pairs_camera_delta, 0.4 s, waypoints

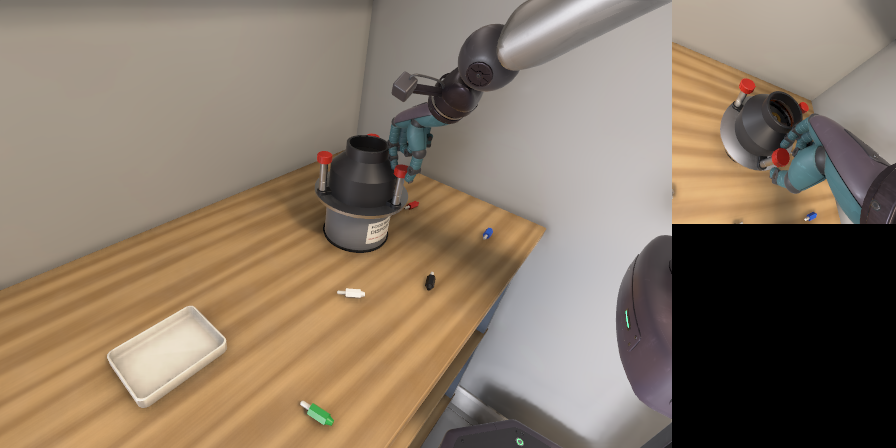R 119 -99 653, -8 81 58, -39 -56 73, 20, tips 15 22 125, 16 72 126, 6 43 74, -10 40 66, -22 39 59. Base. Camera 483, 8 -81 -58

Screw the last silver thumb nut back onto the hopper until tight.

position x=+0 y=-1 z=+0 rotation rx=+2.6 ry=-23.6 rz=-16.6 grip=-1 thumb thumb_x=+0 thumb_y=+0 thumb_z=+0 index index_x=-1 index_y=+0 index_z=+0 middle middle_x=+0 middle_y=+0 middle_z=+0 ring ring_x=+0 ring_y=+0 ring_z=+0 little little_x=+0 little_y=+0 little_z=+0 | base forward=+0 left=+0 turn_left=+0.0
